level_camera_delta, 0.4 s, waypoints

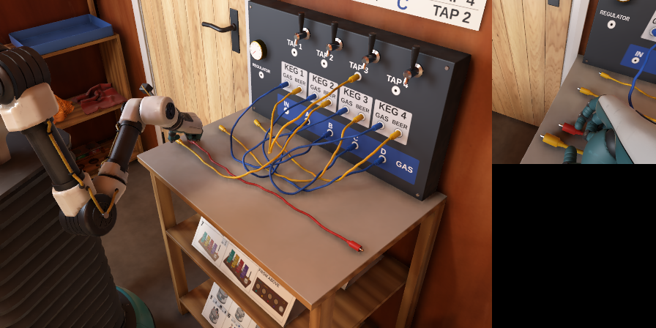R -219 719 1155, -25 91 34, 80 0 60, 15, tips 17 26 106, 17 68 108, 7 44 74, -10 41 66, -21 39 60. Base. Camera 754, -2 58 81, 100 4 0

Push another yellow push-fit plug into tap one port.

R483524516503499503501t500499501i500500500m500500500r500500500l500500500 B500500500
